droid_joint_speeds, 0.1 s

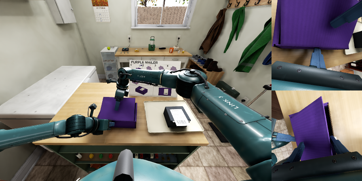R joints 88 2 -99 57 -70 72 -31, 520 67 113, -13 28 -95, 98 -12 -17, 81. L joints 63 56 -92 126 -140 45 70, 411 102 62, 43 -47 -77, -33 -88 35, 0. Torso joints 480. Base. Camera 115 -8 539, 78 -7 -63, -9 -100 0

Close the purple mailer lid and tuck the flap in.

[0.00, 0.00, 0.00, 0.00, 0.00, 0.00, 0.00, 0.27, 0.00, 0.00, 0.00, 0.00, 0.00, 0.00, 0.00, 1.00, 0.000, 0.000, 0.000, 0.00]
